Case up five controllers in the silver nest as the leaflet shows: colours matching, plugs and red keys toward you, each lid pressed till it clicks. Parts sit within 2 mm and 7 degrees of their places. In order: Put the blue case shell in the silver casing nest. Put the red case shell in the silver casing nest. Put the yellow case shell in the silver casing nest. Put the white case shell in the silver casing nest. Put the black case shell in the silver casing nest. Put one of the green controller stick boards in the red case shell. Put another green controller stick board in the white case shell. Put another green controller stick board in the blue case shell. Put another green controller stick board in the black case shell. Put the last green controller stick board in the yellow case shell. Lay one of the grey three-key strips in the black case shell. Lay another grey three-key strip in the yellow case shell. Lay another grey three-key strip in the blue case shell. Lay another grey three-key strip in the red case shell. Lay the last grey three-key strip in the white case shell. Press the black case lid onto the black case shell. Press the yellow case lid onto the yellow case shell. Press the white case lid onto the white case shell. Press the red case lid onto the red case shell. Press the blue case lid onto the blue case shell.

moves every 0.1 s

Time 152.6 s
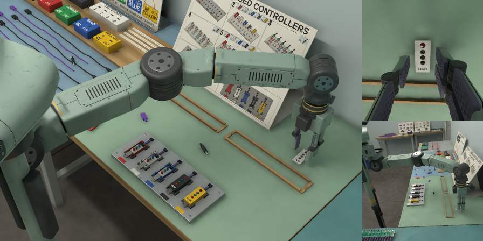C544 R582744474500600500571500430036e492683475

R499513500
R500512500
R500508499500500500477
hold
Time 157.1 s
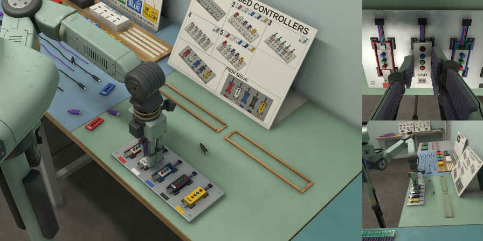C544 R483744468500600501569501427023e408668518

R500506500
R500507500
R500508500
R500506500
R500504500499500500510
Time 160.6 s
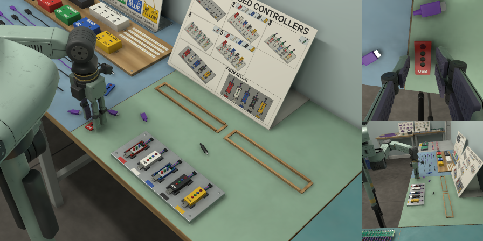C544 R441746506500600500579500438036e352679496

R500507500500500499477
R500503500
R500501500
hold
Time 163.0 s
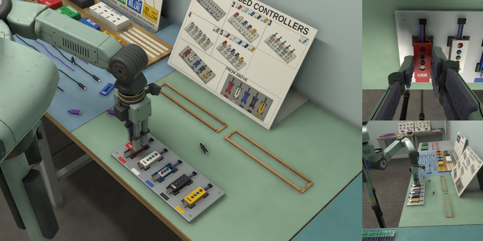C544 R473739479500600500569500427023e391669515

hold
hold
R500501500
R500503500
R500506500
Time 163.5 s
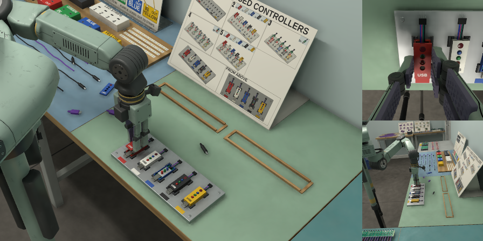C544 R473740479500600500569500427023e391669515

R500508500
R500507500
R500505500
R500504500
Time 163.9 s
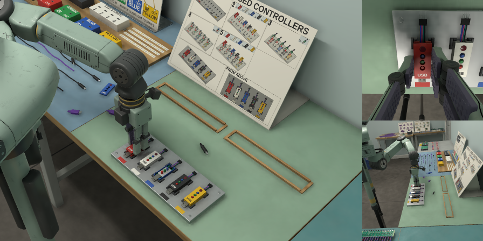C544 R473743479500600500569500427023e391671516

R500504500
R500505500
R500506500
R500508500
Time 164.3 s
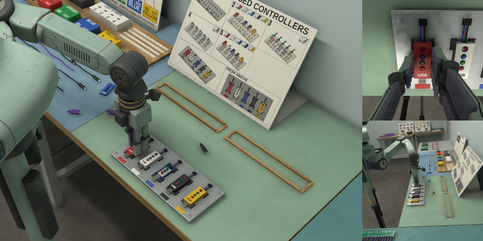C544 R473744478500600500569500427023e392671516

R500508500
R500506500
R500504500500500500510
R500503500500500500507
R500501500
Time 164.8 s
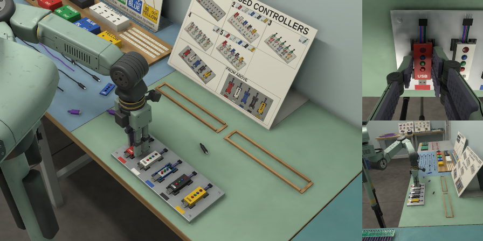C544 R473745479500600500568500427028e392671516

R500498500
hold
hold
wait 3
R500496500
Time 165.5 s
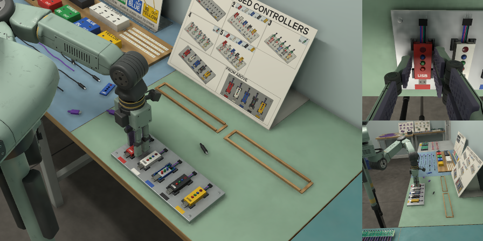C544 R473744479500600500569500427030e391671516

R500491501
R499485504
R496483510500499500506
R490488525500496500500
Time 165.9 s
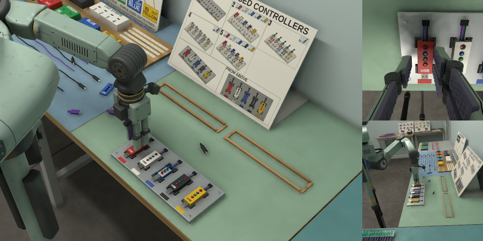C544 R473740480501600500569500427030e389669514

R484495541500493500500
R478499555500491500500
R475500560500491501500
R474500563500490501500e470511488
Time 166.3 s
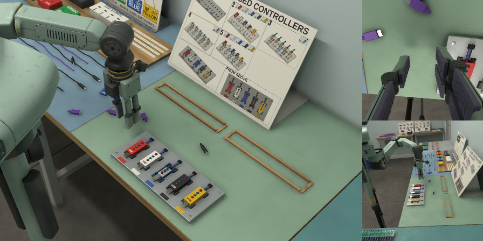C544 R464737502500600500577500436036e374671509

R474501565500490500500
R474503566501490500500
R475505564501490500500
R477509558501491501500
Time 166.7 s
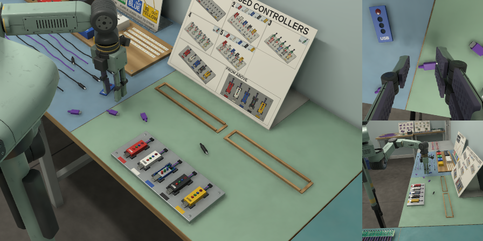C544 R454738526501600499585499447036e366676506

R481513550501493501500
R488512533501495500500
R494508517
R498503506
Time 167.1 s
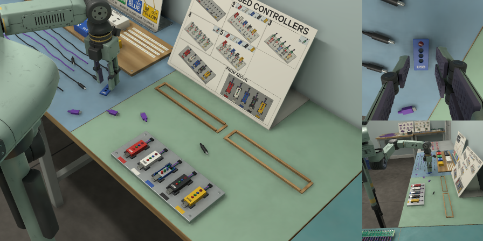C544 R447743544500600499589499455036e365679506

R500501502
hold
hold
R501502499
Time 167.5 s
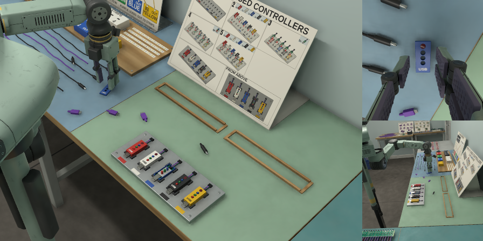C544 R447743544500600500589500455036e365679506

R500505499
R500509498
R499513498
R499511499
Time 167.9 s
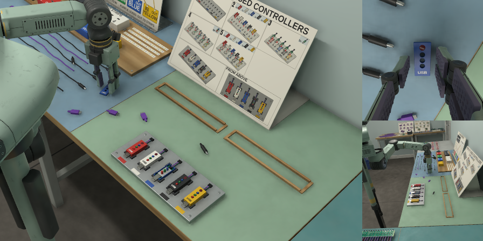C544 R447747544500600500589500455036e365680506

R500507499500499500477
R501503500
hold
hold
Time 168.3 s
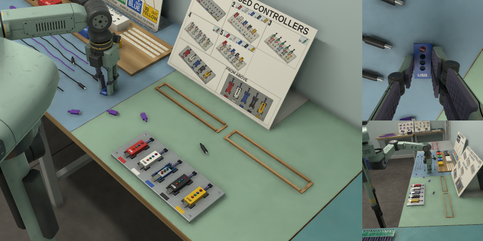C544 R447749544500600500590500456023e365681506

hold
hold
hold
hold
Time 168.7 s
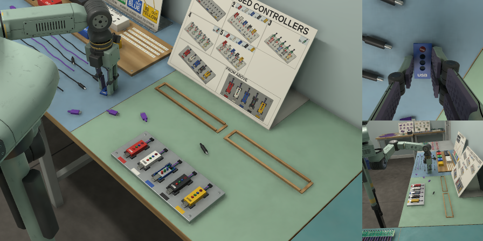C544 R447749544500600500590500456023e365681506

R500499500
R500493500
R500486499
R501477496500501500500
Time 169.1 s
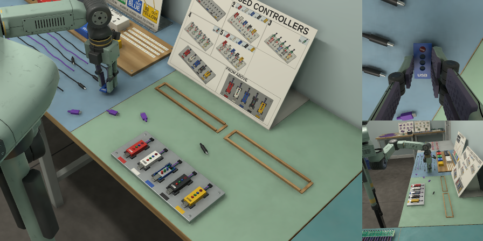C544 R447744543501600500590500455023e365680506

R504472490
R512479477500503501500
R520491463500504501500
R527498451500506500500
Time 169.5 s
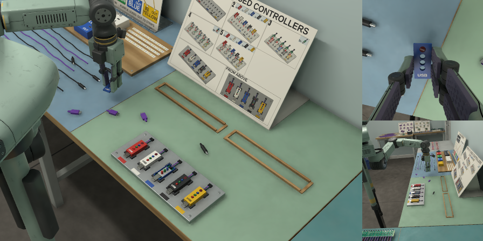C544 R453737532500600501587501451023e366674505

R530500445499507500500
R532500442499507500500e521499512
R532500440499507500500e525497513
R532501440499507499500e532494513
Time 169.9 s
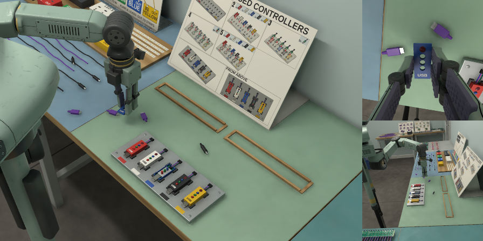C544 R466737507500600501582501442023e375672510

R532500440499507499500e539493514
R532500442499507500500
R532500441499507500500
R531501442499507500500
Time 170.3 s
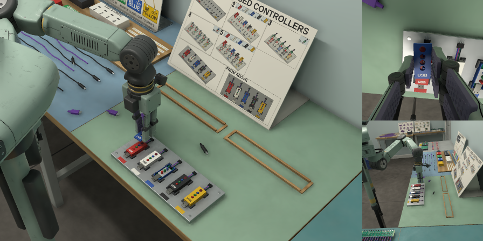C544 R478737485499600501576501435023e394668516

R531502442499507499500
R529504447499507499500
R524505455499505500500
R516504471499503500500
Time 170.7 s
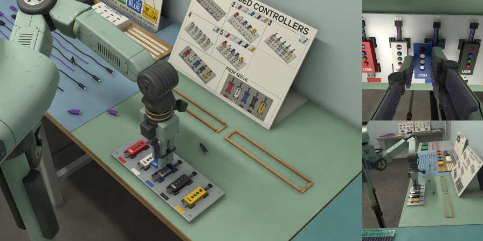C544 R491739461499600500569501428023e419665517

R509502484
R504501495500501499500
hold
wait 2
R500501500
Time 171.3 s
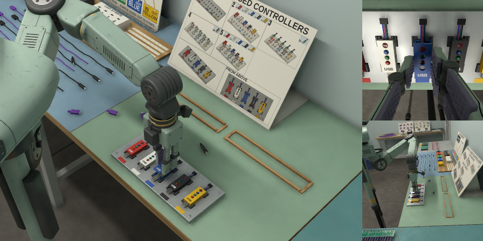C544 R492739459500600500568500427023e424665516

R500503500
R500505500500501500500
R500507500
R500507500
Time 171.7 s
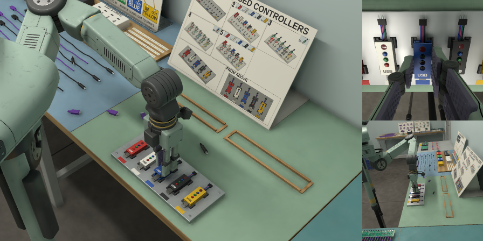C544 R492741459500600500568500427023e424666516

R500506500
R500504500
R500504500e499506503
R500505500
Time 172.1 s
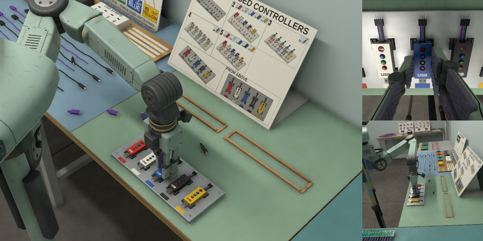C544 R492744458500600500568500426023e425667517

R499506500
R500507500
R500507500
R500505500
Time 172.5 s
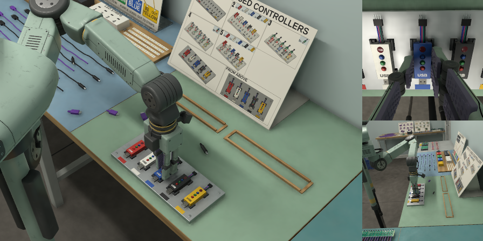C544 R492744458500600501568500426023e425668517

R500504500499499500510
R500502500499499500507
R500500500
hold
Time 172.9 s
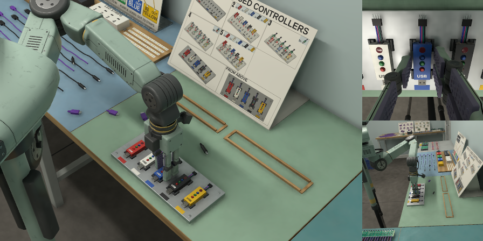C544 R492745458500600500568500427030e425668517

hold
hold
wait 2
R500496500
R500491500500500500540
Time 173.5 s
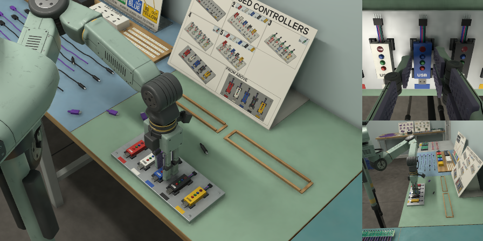C544 R492744458500600500568500427030e425668517

R500478501500500500540
R501466502500501500540
R504455503500501500540e497494498
R506450505500500500540e501501500
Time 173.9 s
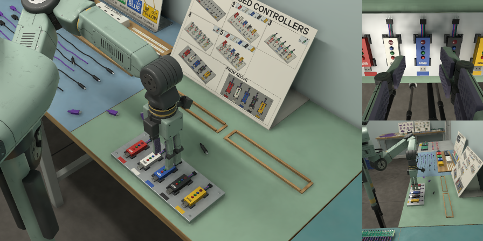C544 R492733459500600500568500427048e422664516

R507452507500500500538e502496498
R507459506
R505473504500500501500
R503486502
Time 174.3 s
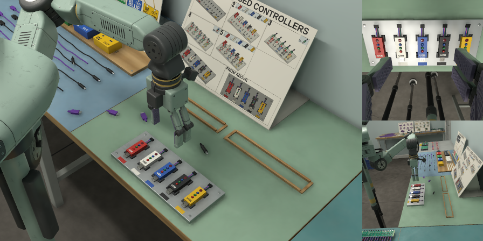C544 R495713462501600500568500427088e422661515

hold
R500499500
hold
hold
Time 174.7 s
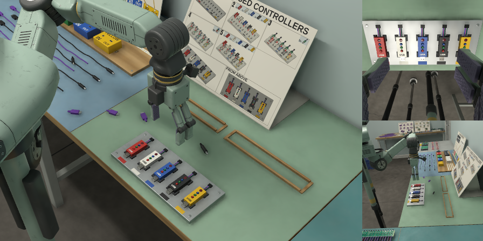C544 R496712462500600500568500427090e423660515

hold
hold
hold
hold
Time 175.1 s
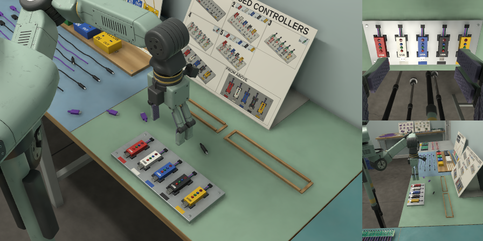C544 R496712462500600500568500427090e423660515

hold
hold
hold
hold
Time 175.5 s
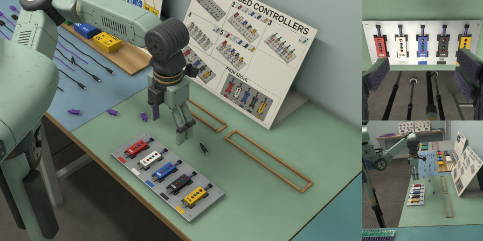C544 R496712462500600500568500427090e423660515

done
